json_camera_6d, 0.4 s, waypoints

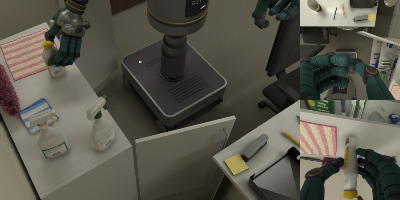R -431 -194 1464, -46 80 37, 68 59 -43, 43, tips 0 -35 232, 37 33 235, 0 36 235, -37 30 234. L 417 -281 1179, 1 57 82, -84 45 -31, 0, tips 0 -4 228, 37 -17 175, 0 -21 181, -37 -17 175. Camera 2057, -1 -58 -82
{"right": {"position": [-0.431, -0.194, 1.464], "rotation": [0.564, -0.056, 0.824, 0.683, 0.593, -0.427], "gripper": 0.043, "thumb": [0.000, -0.035, 0.232], "index": [0.037, 0.033, 0.235], "middle": [0.000, 0.036, 0.235], "ring": [-0.037, 0.030, 0.234]}, "left": {"position": [0.417, -0.281, 1.179], "rotation": [0.549, 0.682, -0.482, -0.836, 0.454, -0.309], "gripper": 0.000, "thumb": [0.000, -0.004, 0.228], "index": [0.037, -0.017, 0.175], "middle": [0.000, -0.021, 0.181], "ring": [-0.037, -0.017, 0.175]}}

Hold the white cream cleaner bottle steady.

{"right": {"position": [-0.431, -0.194, 1.464], "rotation": [0.563, -0.057, 0.825, 0.683, 0.594, -0.426], "gripper": 0.025, "thumb": [0.000, -0.015, 0.225], "index": [0.037, 0.021, 0.232], "middle": [0.000, 0.025, 0.232], "ring": [-0.037, 0.020, 0.231]}, "left": {"position": [0.417, -0.281, 1.179], "rotation": [0.549, 0.683, -0.482, -0.836, 0.454, -0.309], "gripper": 0.000, "thumb": [0.000, 0.002, 0.231], "index": [0.037, -0.018, 0.173], "middle": [0.000, -0.019, 0.174], "ring": [-0.037, -0.018, 0.173]}}
